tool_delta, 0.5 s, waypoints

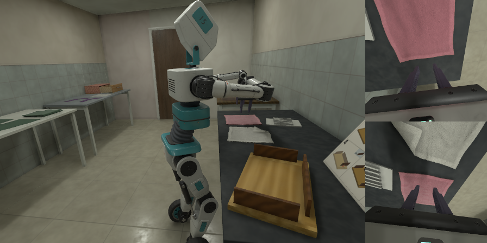R 450 376 1388, 6 90 44, -99 0 15, 45. L 492 376 1660, 3 97 24, -99 0 16, 45. Base. Camera 1321, -2 30 95, 100 5 0

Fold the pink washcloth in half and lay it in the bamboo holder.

R505501586499500498500 L524505575500500497500 B500500500
